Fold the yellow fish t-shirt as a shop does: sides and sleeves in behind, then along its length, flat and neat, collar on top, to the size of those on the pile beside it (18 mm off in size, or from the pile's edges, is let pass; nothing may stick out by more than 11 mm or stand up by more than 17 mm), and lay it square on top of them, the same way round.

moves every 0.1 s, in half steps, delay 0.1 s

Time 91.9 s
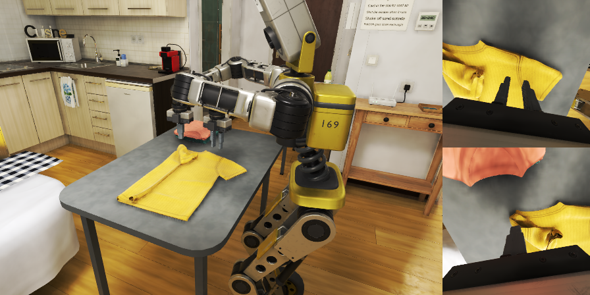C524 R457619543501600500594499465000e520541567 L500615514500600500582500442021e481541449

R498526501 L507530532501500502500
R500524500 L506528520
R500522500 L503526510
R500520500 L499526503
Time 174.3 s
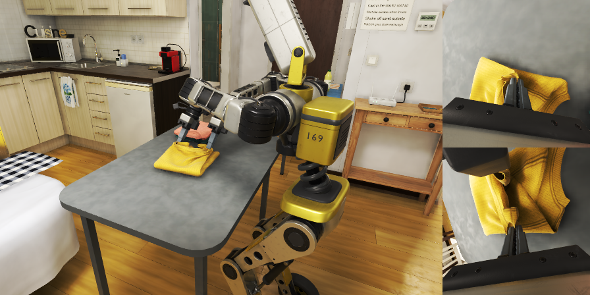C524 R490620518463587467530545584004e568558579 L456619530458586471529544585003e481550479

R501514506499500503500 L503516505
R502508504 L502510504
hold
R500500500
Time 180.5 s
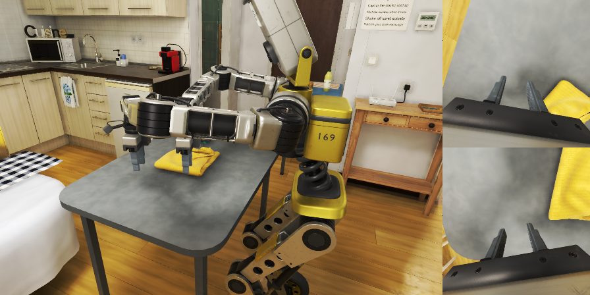C524 R474610456501600500507500600044e500544523 L432610458500600500507500600043e466545396

R499500503 L500500504
hold
L500500500
R502500499
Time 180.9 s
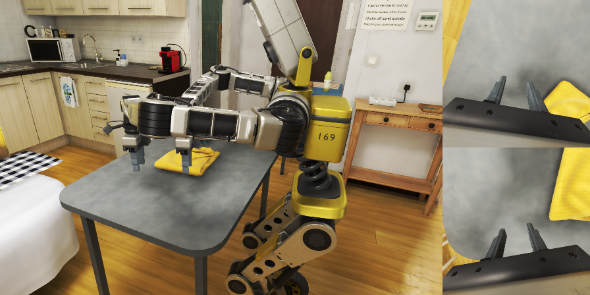C524 R474610457501600500508500600044e500544523 L432610459500600499507500600043e466545397

hold
hold
R502500504
R510500524500502500500 L504500494500502500500
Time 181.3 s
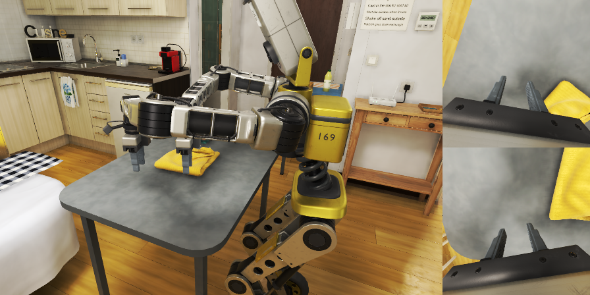C524 R475610457501600500508500600044e500544523 L432610459500600499507500600043e466545397

R516498545500506500497 L504498487501504502500
R519498560500508500500 L508498485502506504500
R519498564500508500500 L510500484501506502497
R516500566500508500500 L512500485501506502500
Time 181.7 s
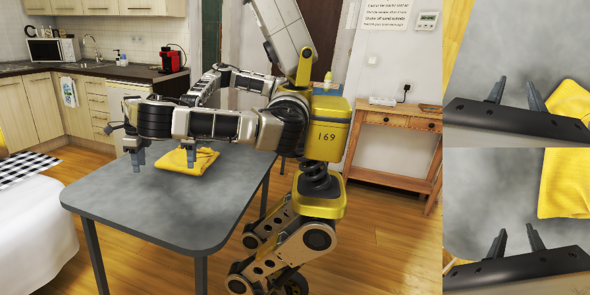C524 R479610468500600500513500599041e503542536 L434610456499600500511500599040e467544392

R511500566502508499500 L514498484501506502500
R506498564502508499500 L518498482502506504500
R499498564500508500495 L522500482502508504500
R489500557500510500500 L525500483501508502500
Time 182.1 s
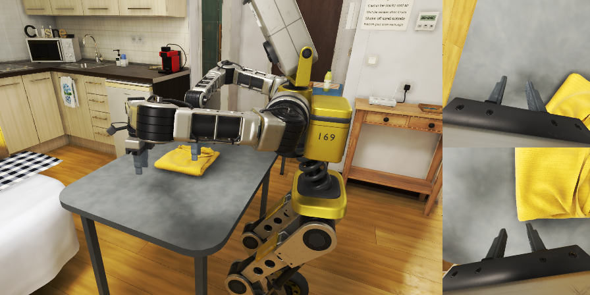C524 R480610483500600500519500598036e508542548 L437610452496600502516499599040e469544386

R478502549502510499500 L528500484501508502497
R464502543503510496500 L537502481502510504500
R448500544502510495500 L545502479505512504500
R435500549502510495500 L555502481505514504500
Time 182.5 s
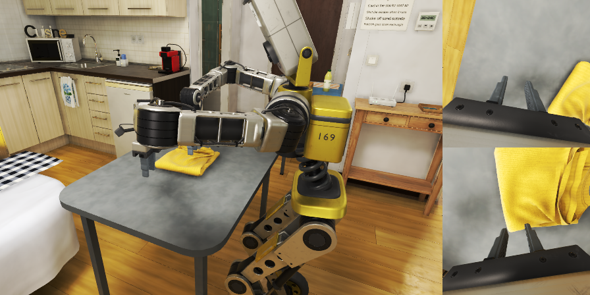C524 R472610493502600500526499596036e511543552 L445610448494600504524498597037e471544378

R429502554502510495496 L561502483503514505497
R428504552502512495500e489504483 L560502490503514505500
R431504546502512495500 L555504499505512504500
R443504534502508495500 L544504511505510504500
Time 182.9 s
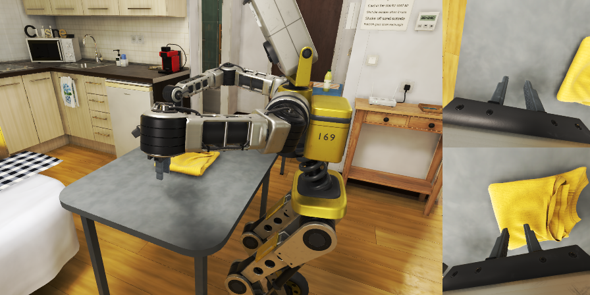C524 R457610504507600501534497594032e508545549 L458610446490599508534496594034e475544371

R457506522504506495500 L533506526504508503500e494494510
R458508506 L530508545505504502500
R457510491504500498500 L534508561505502502497
R456512480503500496500 L538510570505500502500
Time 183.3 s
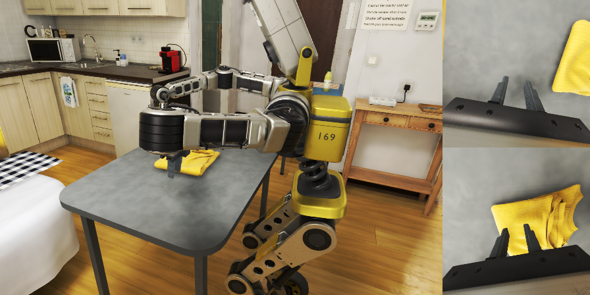C524 R447612506510599503537493593032e504548540 L466612455488599512537494593031e472544378

R459514476504500498500 L539510572505500502500
R469514478504500498500 L536512567505500502500
R478512480504500498500 L530512559505500502500e484502557
R486512485 L525510548504500500500e490500550
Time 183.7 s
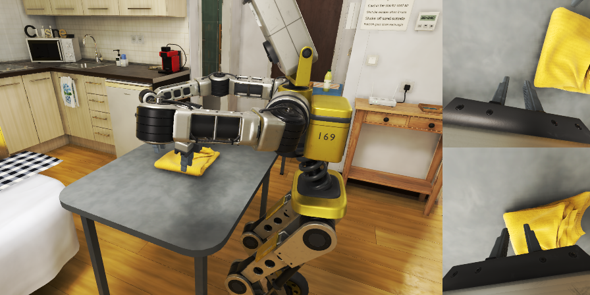C524 R440615501513599505536491593032e500552526 L473615469486598515537491592031e467545392

R491512491 L520510539
R495512496 L515512535502502499500
R497512495502500499500 L511512530504502498500
R498512496 L509512527
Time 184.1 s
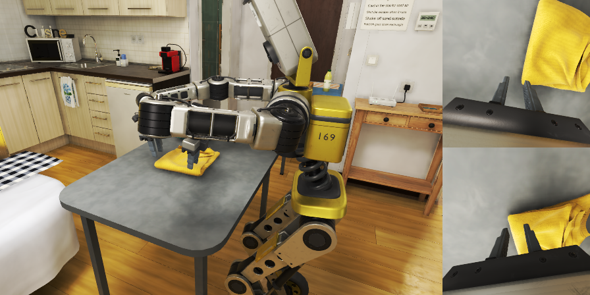C524 R439618500513599506536490593032e499554522 L477617477487598517538489592031e466546400

R498510496 L510512524
R499510498 L508510521502500499500
R499510498 L505510518
R499510498502500499500 L503510514503500501500
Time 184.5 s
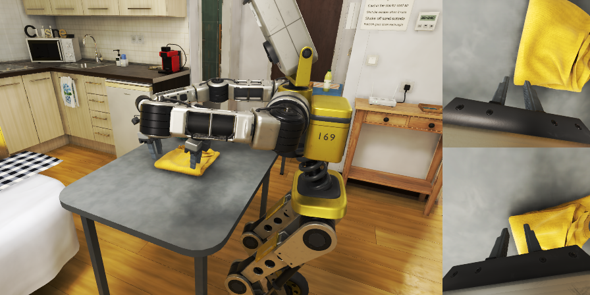C524 R439620499513599506536489592032e499556520 L479619482488598518538488592031e465548405

R501508497 L501510511
R502504499 L501506506
hold
L500500500
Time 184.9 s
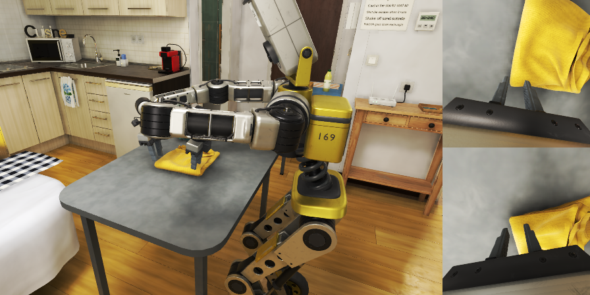C524 R439621499514599507536488592032e499556519 L479621483488597519538487592031e465549406

hold
hold
R499504498 L500504500
R499508498501500502504 L499508498502500499504
R498512496 L499512498
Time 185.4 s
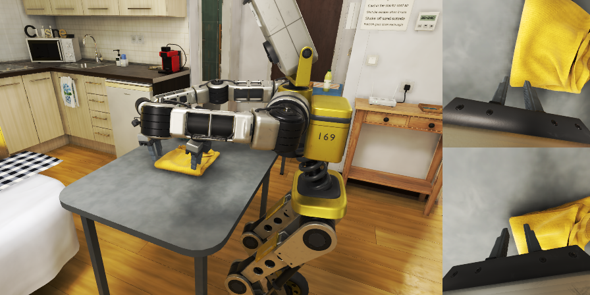C524 R439622499513599507536488592036e499557519 L479622483488597520538486592035e465550406

R498514496 L499514498500500500504
R499516498 L499516498
R500518500500498500500 L500518500
R500520500 L500520500
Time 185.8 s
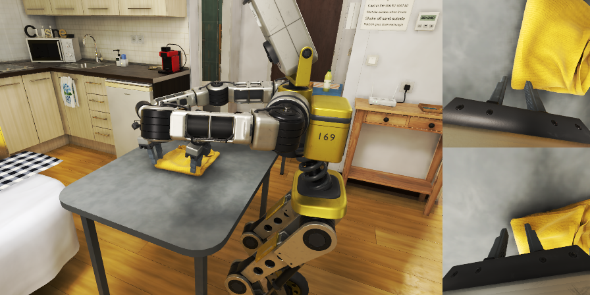C524 R439625498513599507536488593036e499559518 L479625483488597519538486592036e465552406

R500518500 L500518500
R500516500 L500516500
R500516500 L500516500
R500514500 L500514500
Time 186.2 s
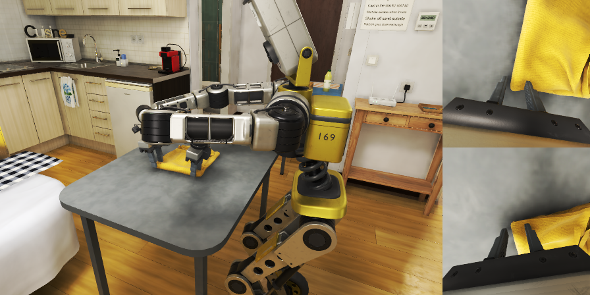C524 R439629498513599507536488593036e499561517 L479629483488597519538486592036e465554406

R500510500 L500510500
L500506500
hold
hold
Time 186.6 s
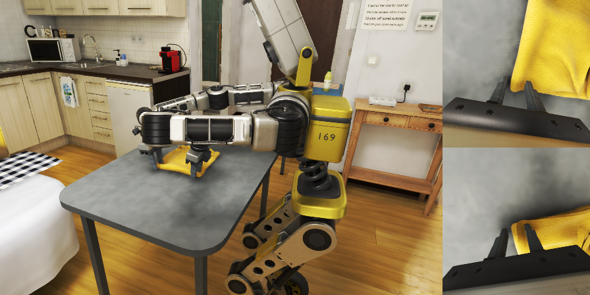C524 R439630498513599508536488593036e499562517 L479630483488597519538486592036e465555406

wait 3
R500502500
R500506500 L500502500
R500508500 L500504500
R500508500
R501508502 L498504501
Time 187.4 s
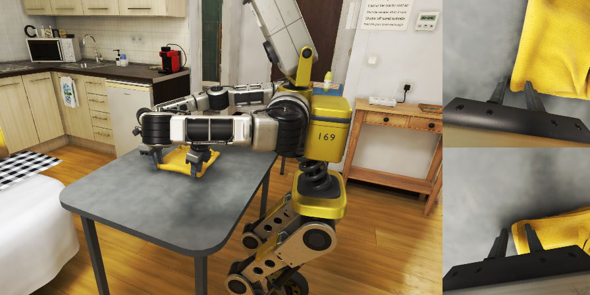C524 R439631498513599508536488593036e499563516 L479631483488597519538486592036e465555406

R501510502
L500504500
L501504502
hold
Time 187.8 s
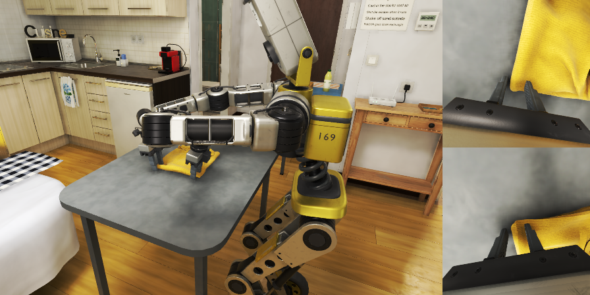C524 R439632498513599508536488593036e499563516 L479631483488597520538486592036e465555407

L500504500
R501508502500500500494 L500506500499500498493
hold
hold
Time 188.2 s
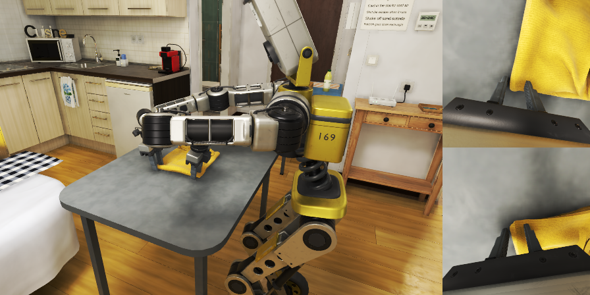C524 R439632499513599508536488593030e499563516 L479631483488597520538486592029e465556407

hold
R499508498497500499493 L499506498498500501490
L497506499498500501490
R501510497
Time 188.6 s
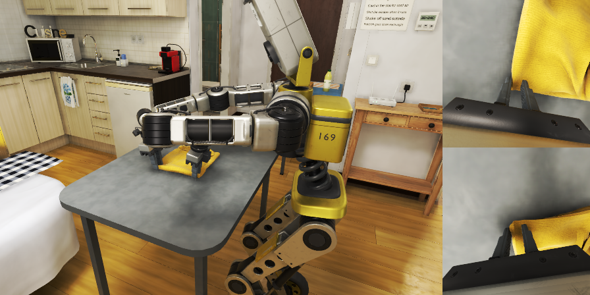C524 R439631499513599508536488593024e499563516 L479631483488597520538486591020e465556407

hold
R499508498498500501490 L498508496498500501495
R499508498498500501490
hold
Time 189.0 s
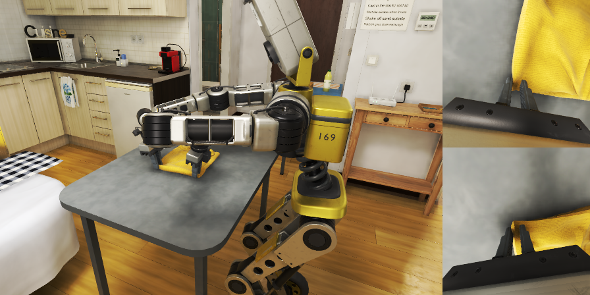C524 R439631499512599508536488593016e499563516 L479631483488597520538486591017e465556407

hold
R502510499500500500493 L498508496497500499491
L498508496497500499491
R500510500 L499508498499498498495
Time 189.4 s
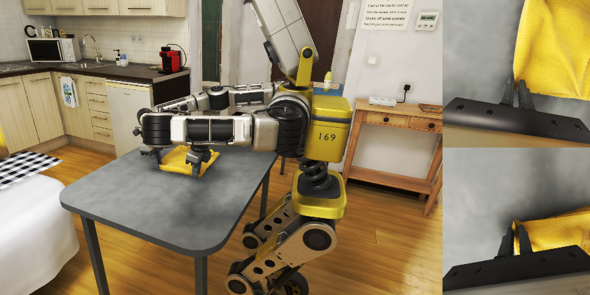C524 R439631499512599508536488593012e499562517 L479631483488597520538486591011e465556407

L499508498499498498495
R500510500497500499494
R500510500497500499494
hold
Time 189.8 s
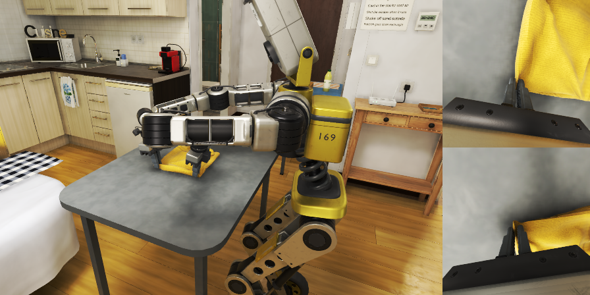C524 R439631499512599507536489593008e499562517 L479631483488597520537486592005e465556406

R501510497 L500506500498500501490
hold
R502508499
hold
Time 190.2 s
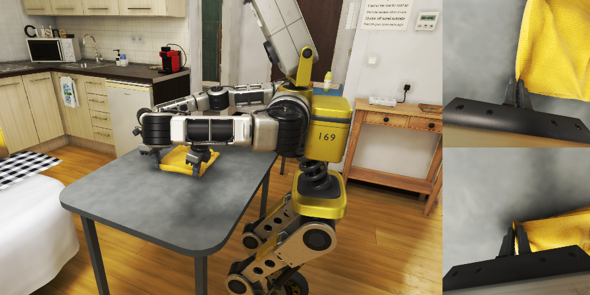C524 R439631499512599508536488593008e499562517 L479631483488597519537486592004e465556407

hold
hold
hold
R500508500 L500508500
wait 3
R502504499 L500502500
R502490499e501486497 L500490500e500486500
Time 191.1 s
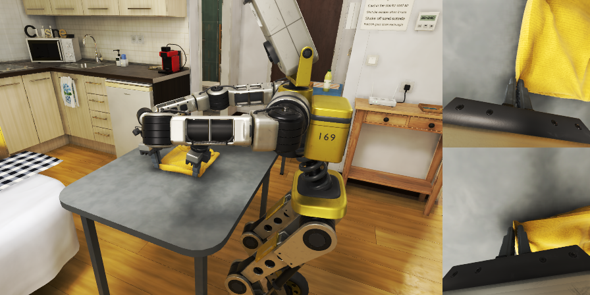C524 R439631499512599507536489593008e499562517 L479631483488597519537486592004e465555407

R500472500e500468496 L500472500e500468500
R500458500e501456497 L500456500e500454500
R500452500e500452500 L500450500e500450500
R500452500e500452500 L500452500e500452500
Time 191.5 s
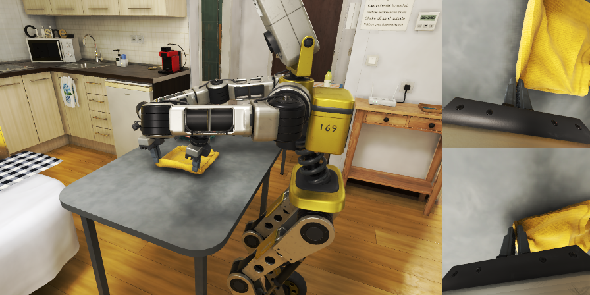C524 R439622498513599507536489593007e499553517 L479622483488597519537487592004e465547407

R500460500e499460498 L500462500e500460500
R500478500e499476498 L500478500e500476500
hold
hold
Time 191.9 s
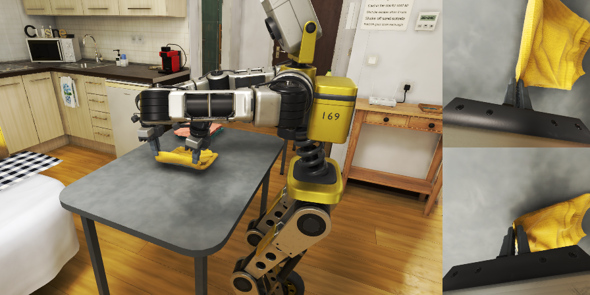C524 R439617498513599507536489593007e499548517 L479617483488597519537487592004e465541407

hold
hold
hold
R502492504502500499500 L501494502498500501500
R503486505 L502486504497500504500
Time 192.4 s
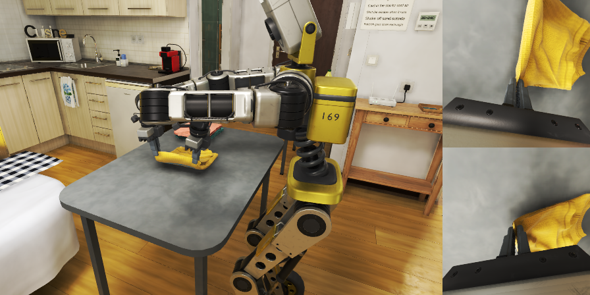C524 R439617498513599507536489593007e499547517 L479617483488597519537487592004e465541407

R504480507 L504480507
R505476509498502501500 L505476506498500501500
R505470511 L505470509496500500500
R506466512496500502500 L506466512
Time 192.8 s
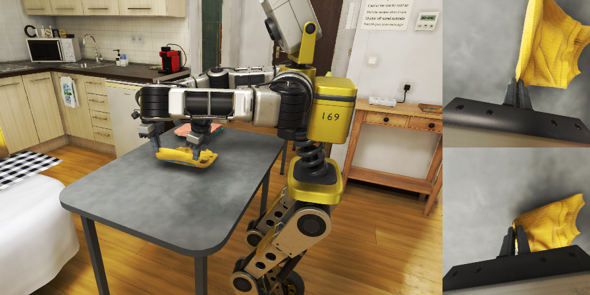C524 R440612500512599507536489592007e499543523 L479612484487598517538489592004e465538410

R508462512496500502500 L509464513496500502500
R509460513 L508462512
R510456515496500502500 L509458513496500502500
R511454517496502500500 L510454515
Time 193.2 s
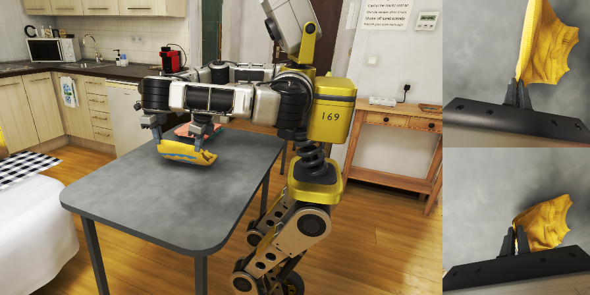C524 R441604503511599505537491593007e501537531 L481604487485598515538491592004e465533413

R512454519496502500500 L512452519496502500500
R513452516 L511450517496502500500e507466523
R514450518496502502500 L513450516496500502500
R515448521 L514450520496500502500
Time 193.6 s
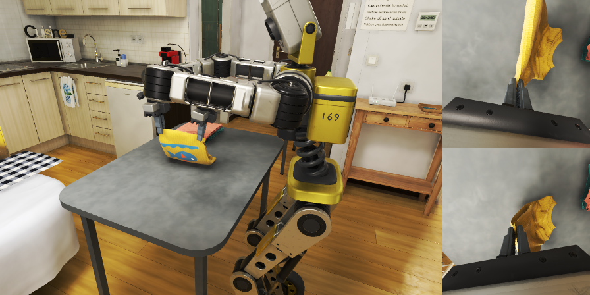C524 R444593507510599502538494592007e504531539 L484593491485598512539494592004e467526418

R516448523496502500500 L517450520496502502500
R518450522496502500500 L516450519496502502500
R519450520 L516450519496502502500
R518452518498502501500 L517452516
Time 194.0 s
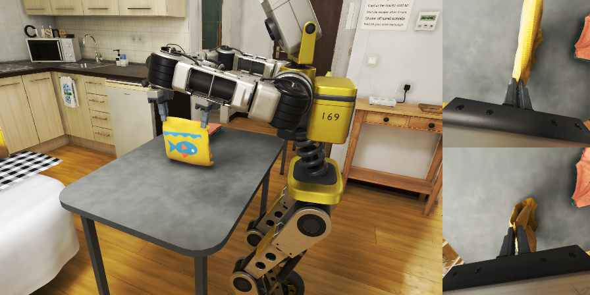C524 R448582512509600499539497592007e508526546 L487582495484598510539497592004e469520424

R518454518496504502500 L515454512496502502500
R515454517496504502500 L513454512496504502500
R514456513496504500500 L511456508496504502500
R513458512497506499500 L509458504498506501500
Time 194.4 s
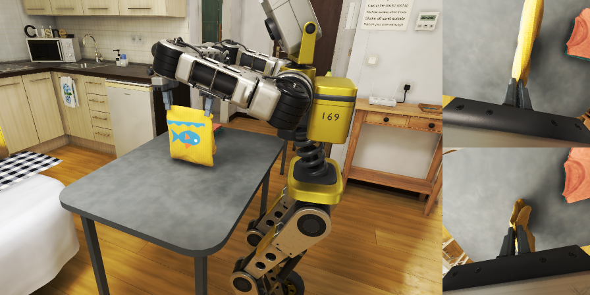C524 R452572515508600497541500591007e511521551 L490572498483598508541500591004e472515427

R513462512498508501500 L507462501498508501500
R510464511498510501500 L504464498496510502500
R510468511498510501500 L503468496496510502500
R509472509498510501500 L503472496498508501500
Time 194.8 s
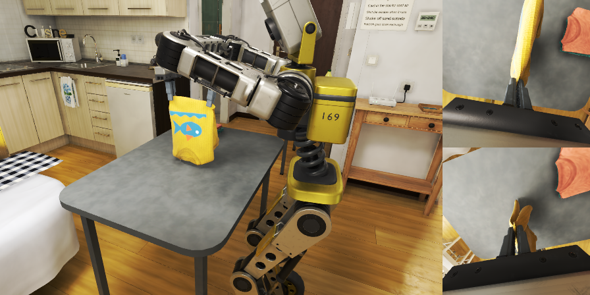C524 R454564518507600495547501588007e514518554 L492564498482598507547502588004e473511427

R508478507498508501500 L501478497498508501500
R505482504498506501500 L500482496498506501500
R502490504 L499490498
L500498500500502500500
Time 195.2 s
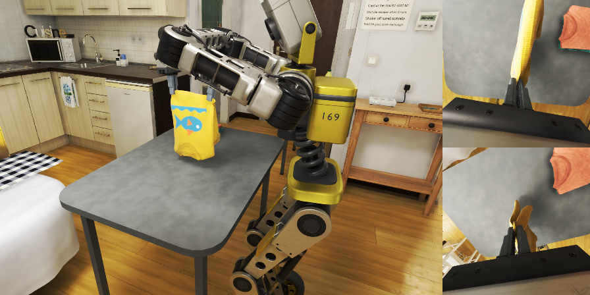C524 R456559519506600493552503586007e516516555 L492559497482598507551503586004e474509427

R500500500
hold
hold
hold
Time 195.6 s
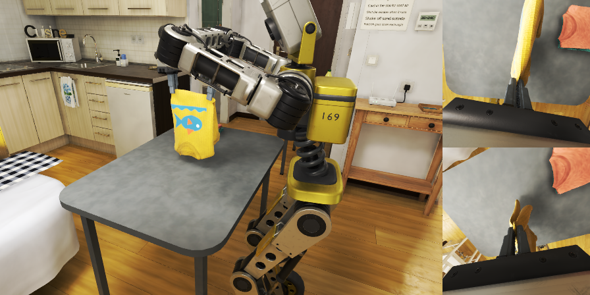C524 R456559519506600493552503586007e516516555 L492559497482598507552503585004e474510427

hold
hold
hold
hold
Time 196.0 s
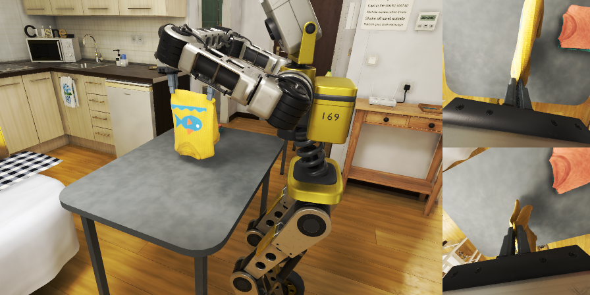C524 R456559519506600493552503586007e516516555 L492559497482598507552503585004e474510427

hold
R500498500498506501500 L496498493498504501500
R501498502496512500500 L494496488498508501500
R503498501496514502500 L492496484498512501500
R503498501498516501500 L491498482496516502500
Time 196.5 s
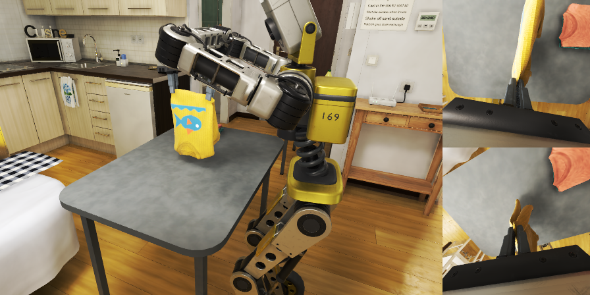C524 R456559519504599491557505582007e517516556 L491559495482598507556504583004e473510424

R503496501498518501500 L490498480496518502500
R504496500496520502500e512492510 L487496480497518504500
R505496502496522502500 L484496477497520504500
R507496501497522504500 L483496475496524502500
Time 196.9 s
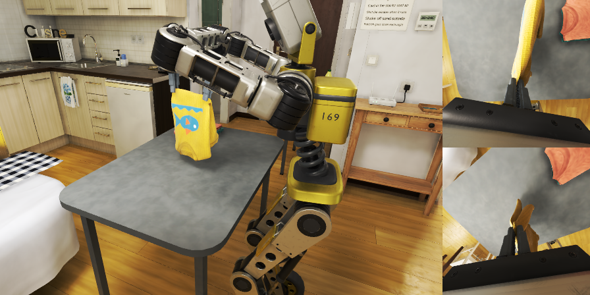C524 R457558519502599488569507572007e519515558 L488558490481598508567507574004e472511419

R508496498497524504500 L482496473496524502500
R509496500496526502500 L479496472497526504500
R511494499496528502500 L477496473497528504500
R510494497497528504500 L477496473497528504500
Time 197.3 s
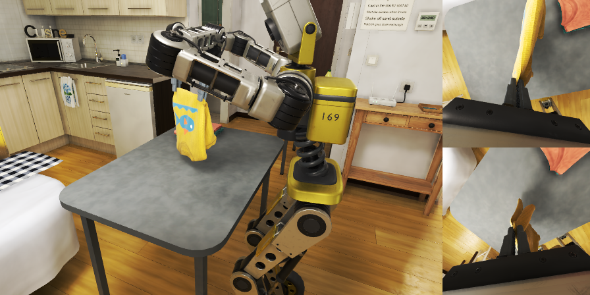C524 R459557519497599486581510557007e522515561 L483557485481598510580510559004e470513412

R511496495498530505500 L477494472496528506500
R512496494497530504500 L475494472496528506500
R513494495497530504500 L473494473497530504500
R512494494497530504500 L471496474497530504500
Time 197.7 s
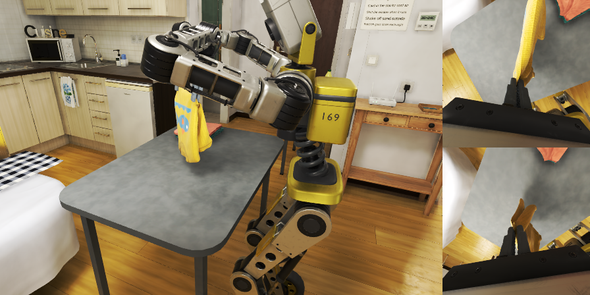C524 R461556518491599486592514538007e526513564 L478556479480597512591514540004e469515404

R513494491498532505500 L472496476498530505500
R515494490498530505500 L473494478498530505500
R515494490498530505500e517484507 L472494481498528505500
R514496488498530505500e515482503 L470496481498528505500
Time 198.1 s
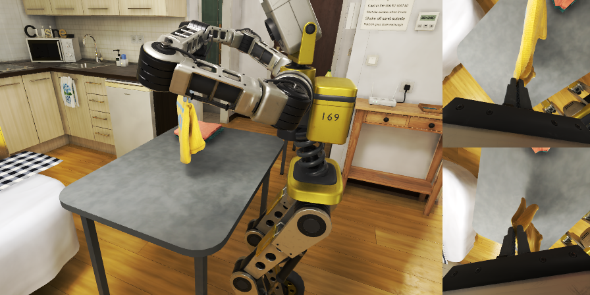C524 R464555516484598488597518516007e530511566 L472555474479597515597518519003e469517396

R513496486500528504500 L473496482500528504500
R513496486499526503500 L474496484500526504500
R513494486500524504500 L475496486500524504500
R512496489500524504500 L478496489500522504500
